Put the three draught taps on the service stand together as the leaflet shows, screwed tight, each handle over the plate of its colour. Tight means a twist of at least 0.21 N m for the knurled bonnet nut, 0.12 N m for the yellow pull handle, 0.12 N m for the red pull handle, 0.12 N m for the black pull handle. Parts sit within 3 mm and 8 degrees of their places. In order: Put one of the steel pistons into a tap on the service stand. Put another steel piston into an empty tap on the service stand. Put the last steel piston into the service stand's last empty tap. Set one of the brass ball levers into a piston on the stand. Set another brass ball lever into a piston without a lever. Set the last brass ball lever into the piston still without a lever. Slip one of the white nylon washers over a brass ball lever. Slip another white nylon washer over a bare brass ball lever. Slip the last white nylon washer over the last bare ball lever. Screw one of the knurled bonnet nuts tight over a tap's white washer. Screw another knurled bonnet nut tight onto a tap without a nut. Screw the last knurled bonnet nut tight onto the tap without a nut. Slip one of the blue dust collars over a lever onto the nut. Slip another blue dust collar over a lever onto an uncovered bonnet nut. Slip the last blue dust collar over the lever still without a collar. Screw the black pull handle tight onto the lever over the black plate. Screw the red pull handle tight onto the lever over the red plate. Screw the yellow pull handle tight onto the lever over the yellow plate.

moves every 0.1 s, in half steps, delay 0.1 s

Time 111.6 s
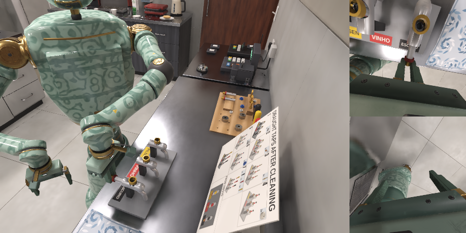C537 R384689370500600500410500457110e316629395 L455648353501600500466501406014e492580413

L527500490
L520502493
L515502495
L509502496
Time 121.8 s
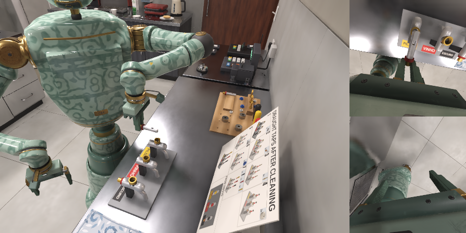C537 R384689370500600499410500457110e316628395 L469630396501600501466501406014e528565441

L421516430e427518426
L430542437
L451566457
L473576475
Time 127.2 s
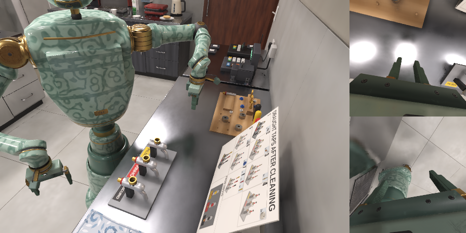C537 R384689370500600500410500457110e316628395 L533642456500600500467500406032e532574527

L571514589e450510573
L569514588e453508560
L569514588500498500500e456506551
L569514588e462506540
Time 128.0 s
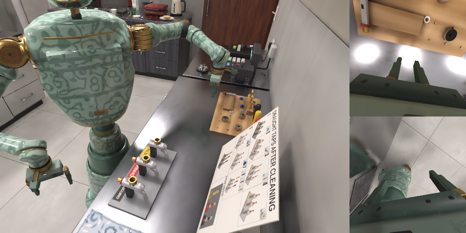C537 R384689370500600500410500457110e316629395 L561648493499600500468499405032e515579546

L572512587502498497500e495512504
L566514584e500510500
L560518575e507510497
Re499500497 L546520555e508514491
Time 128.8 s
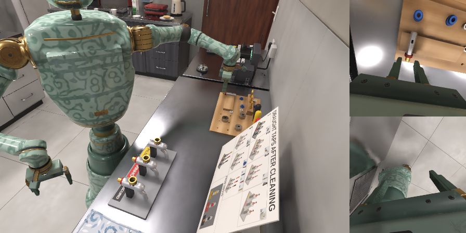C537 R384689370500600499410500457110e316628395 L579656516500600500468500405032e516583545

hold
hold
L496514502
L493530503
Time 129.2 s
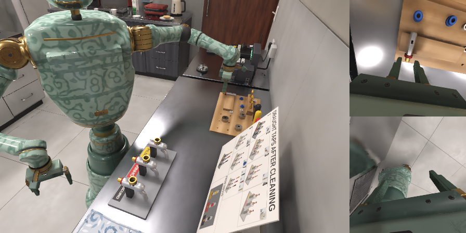C537 R384689370500600499410500457110e316628395 L579656516500600500468501405032e516583545

L496532502
L499524502
L500514500
hold
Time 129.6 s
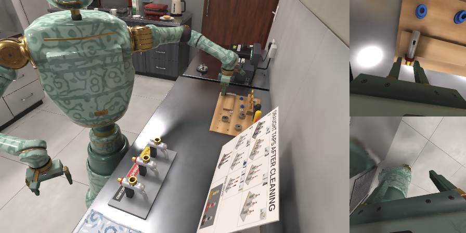C537 R384689370500600500410500457110e316628395 L578662516500600500468501405032e516584544

hold
L498498499500500500476
hold
hold
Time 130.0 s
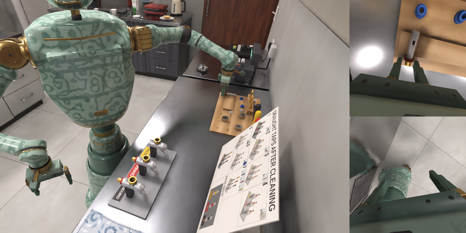C537 R384689370500600499410500457110e316628395 L578662516500600501468501405014e516584544

hold
L500498500
L500486500
L500474500
L499470502e494496506
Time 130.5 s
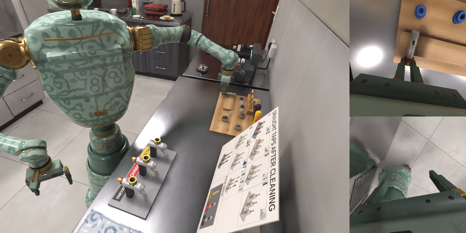C537 R384689370500600499410500457110e316628395 L578659516500600500468500405014e516583545

L499472502e491500507
L500482500
hold
hold
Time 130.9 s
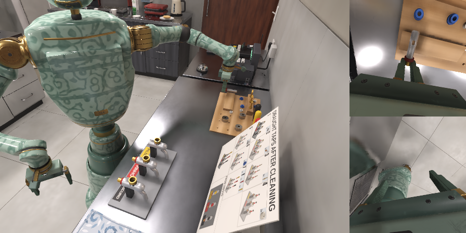C537 R384689370500600500410500457110e316628395 L578656516500600500468501405014e515583546

hold
L489496484
L477492465
L462486443
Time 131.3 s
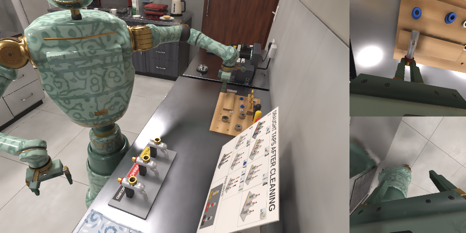C537 R384689370500600499410500457110e316628395 L577655514500600501468501405014e515583546

L450482424e502490501
L440480413e507492497
L437480411499502502500e511490493
L434480412e517488487
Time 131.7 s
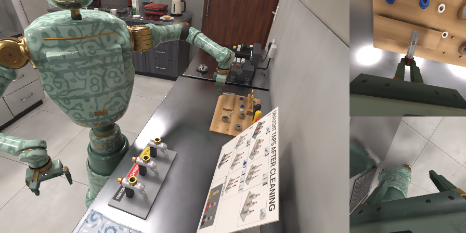C537 R384689370500600499410500457110e316628395 L566652497501600501468501405014e515581546

Re501500503 L433480413e523486481
L432478415e524488475
L430478414499502502500e531492467
L429478416
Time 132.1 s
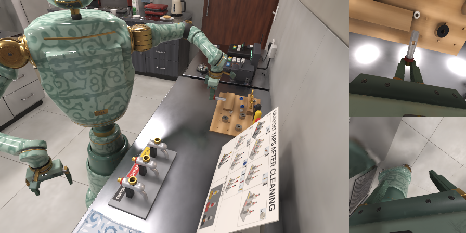C537 R384689370500600500410500457110e316629395 L551647477501600501467501406014e521578541

L428478418
L424480420
L423480422
L423478422499502502500
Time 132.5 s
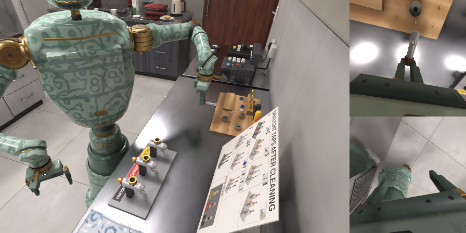C537 R384689370500600499410500457110e316629395 L537643462501600501467501406014e528575533

L422478423
L420478427
L419480429
L416480429500502500500e536492393
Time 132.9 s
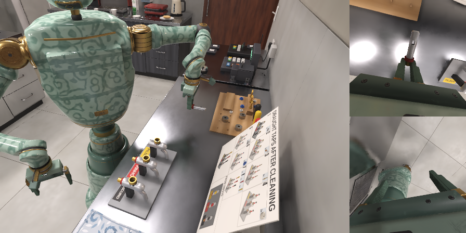C537 R384689370500600499410500457110e316629395 L521639445500600501466501406014e537575517

L415478431
L416476434
L413480434
L411478435
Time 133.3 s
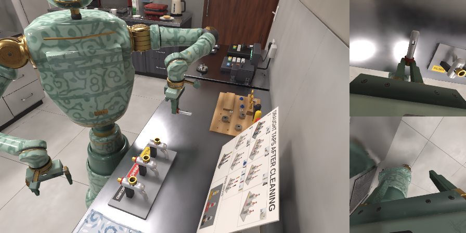C537 R384689370500600500410500457110e316628395 L501634429501600501465501406014e543572486

L410478437499502502500
L410478440
L409480441
L409484441
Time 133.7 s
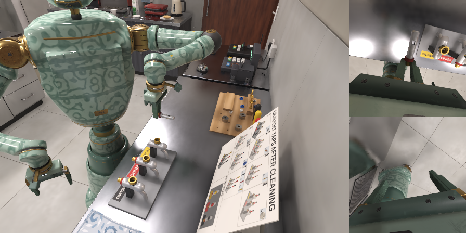C537 R384689370500600499410500457110e316628395 L482630416500600501465501406014e538567459

L408496443
L412520448
L422544456497502501500
L446566470
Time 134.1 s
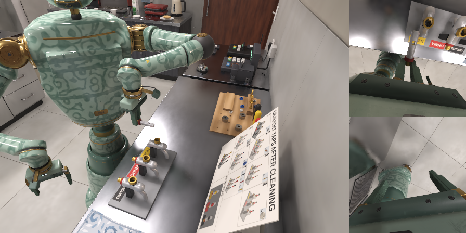C537 R384689370500600500410500457110e316628395 L464634405501600501464501407014e526568438

L471574483
L490562494
L499542497
L503522499
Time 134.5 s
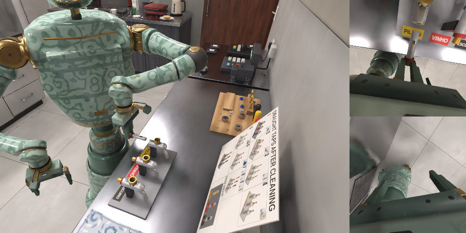C537 R384689370500600500410500457110e316628395 L459646402500600500464500407014e523575433

hold
hold
hold
L507500497
L516500493
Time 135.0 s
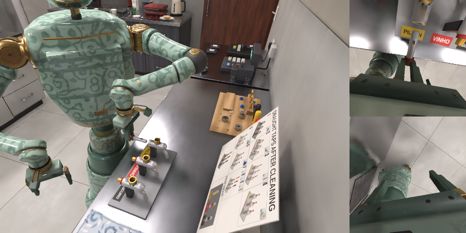C537 R384689370500600500410500457110e316628395 L460648402500600500464500407014e523577434

L518500492
L520498493
L524498491
L530498488
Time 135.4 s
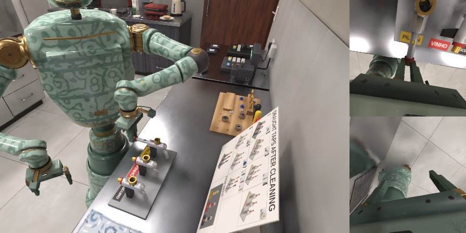C537 R384689370500600500410500457110e316628395 L465648400500600500464500407014e525578436

L538500488
L541500485
L538500488
L529500490
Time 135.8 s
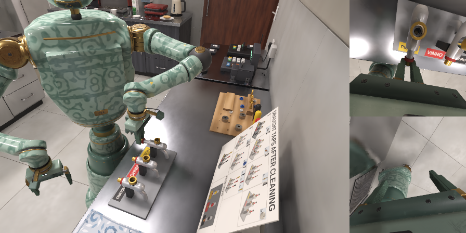C537 R384689370500600500410500457110e316628395 L473648397500600500464500407014e528578440

L521502492
L515502495
L509502496
hold
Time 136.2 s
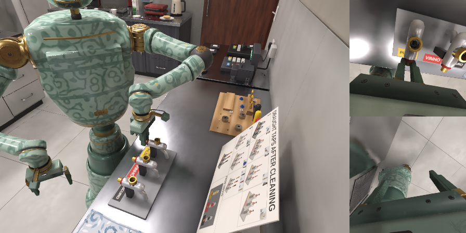C537 R384689370500600499410500457110e316628395 L476648396500600500464500407014e529578442

hold
L503504499500500500515
hold
L500500500
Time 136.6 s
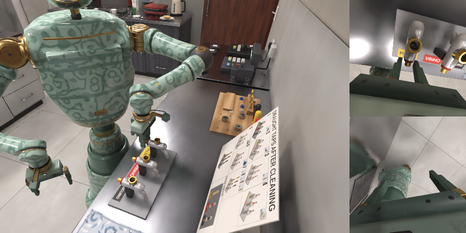C537 R384689370500600500410500457110e316628395 L477649396500600500464500407029e529578442

hold
L499488502
L502470501
L514446508
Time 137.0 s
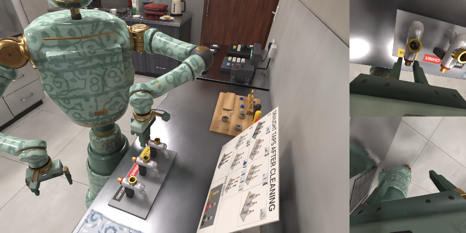C537 R384689370500600500410500457110e316628395 L477646396500600500464500407029e530576442

L533426519
L556432535500500500497e538466565
L581458548500498500507
L595484556502498501500
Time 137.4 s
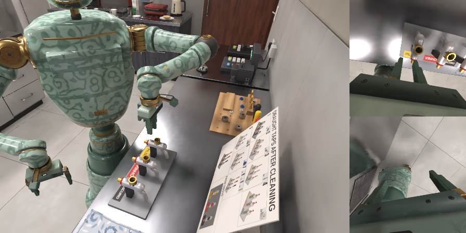C537 R384689370500600500410500457110e316629395 L488633402500600499464499407026e537570455

L600500559
L600506559
L600508562
L601508560501498498500
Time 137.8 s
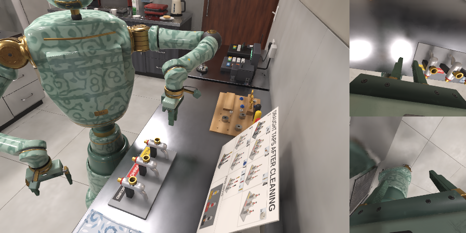C537 R384689370500600500410500457110e316628395 L508634415499600499464499407026e543572478

L601508560
L600508559
L600508559
L600506559501498498500
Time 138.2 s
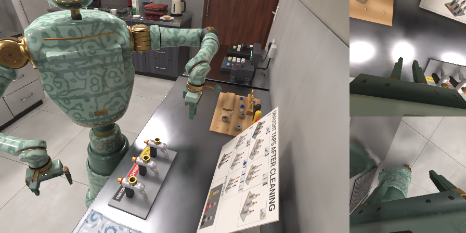C537 R384689370500600500410500457110e316628395 L529635428499600500465499406026e542574498

L600506559
L600508559
L600506559501498498500
L598506558
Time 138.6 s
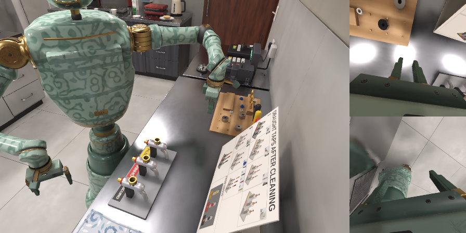C537 R384689370500600500410500457110e316628395 L550637440499600500466500406026e539574511

L598506558
L599506557501498498500
L599506557
L599508557
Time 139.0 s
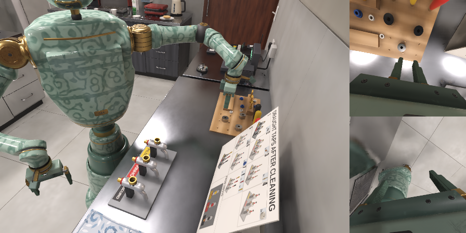C537 R384689370500600500410500457110e316628395 L569638451499600500467500406026e538574515

L598506558
L599506557501498498500
L599506557
L594508554499498497500
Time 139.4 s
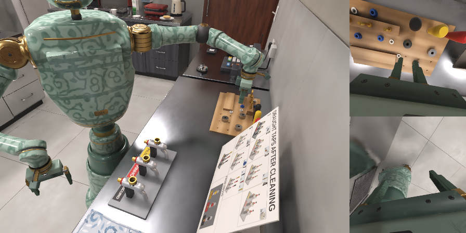C537 R384689370500600499410500457110e316628395 L592640466499600501468500405026e539575512

L587510549
L568514538
L542522520e510504459
L519522507
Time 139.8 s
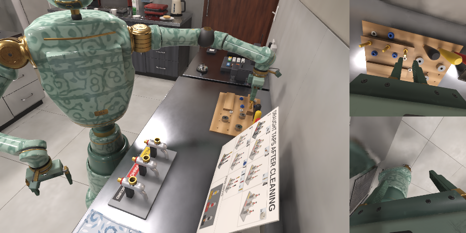C537 R384689370500600499410500457110e316628395 L606642474499600500469500405026e541576505

hold
hold
L500498500
hold
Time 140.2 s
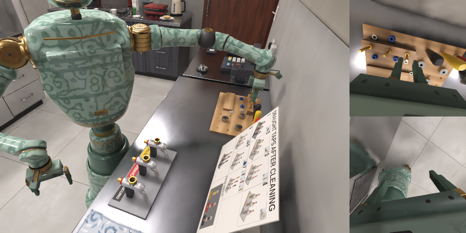C537 R384689370500600500410500457110e316628395 L607645475500600500468500405026e542576502

L500504500
L501514503
L501524503
L501530503
L501528503
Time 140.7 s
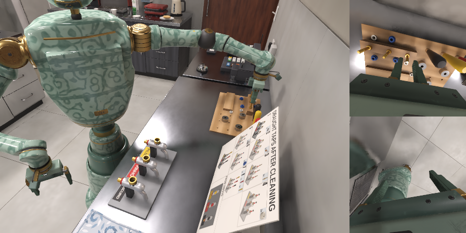C537 R384689370500600500410500457110e316628395 L607647475500600500469500405026e542577501

L502520501
L500510500
L500504500
hold
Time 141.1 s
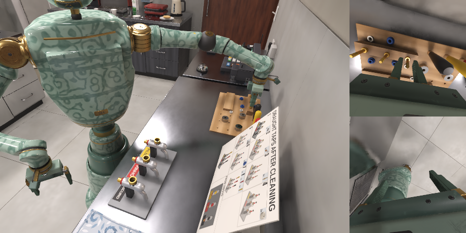C537 R384689370500600500410500457110e316628395 L607652475500600500468500405026e542579499

hold
L500498500500498500474
hold
hold
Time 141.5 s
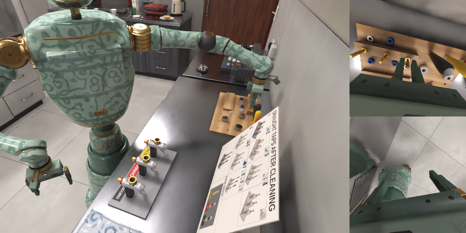C537 R384689370500600500410500457110e316628395 L608652475500600500469500405007e542579499

hold
L497494501
L499484502
L499472502
L498462499
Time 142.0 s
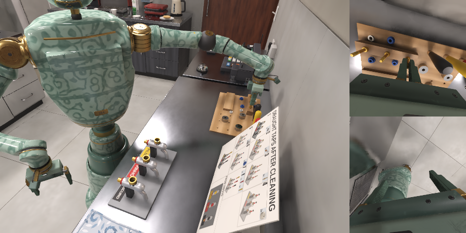C537 R384689370500600500410500457110e316628395 L608651475500600500469500405007e542578500

L500460500
L499468502
L500482500
hold
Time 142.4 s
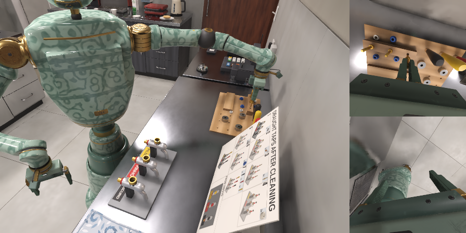C537 R384689370500600500410500457110e316628395 L607643475500600500469500405007e542576502

hold
hold
hold
L490484494500504500500
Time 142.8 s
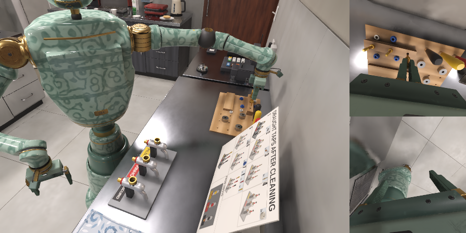C537 R384689370500600500410500457110e316628395 L608643475500600500469500405007e542576502

L480472483500508500500
L457472463499514502500
L435482441499520502500
L423486431502526501500
